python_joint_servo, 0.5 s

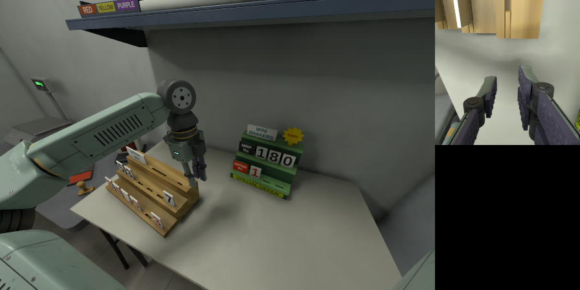R joints -48 107 60 119 54 103 -114, 545 -113 1020, -9 -7 -99, 55 -84 1, 24. Torso joints 605. Base. Camera 236 -38 1353, 75 -36 -56, -43 -90 0
arm.servo_j([-0.843, 1.862, 1.040, 2.073, 0.938, 1.806, -1.992])
arm.gripper.move(0.024)
torso.move(0.605)
base.move(0.000, 0.000, 0.000)

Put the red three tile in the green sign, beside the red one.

arm.servo_j([-1.233, 1.845, 1.108, 2.136, 0.909, 1.787, -1.629])
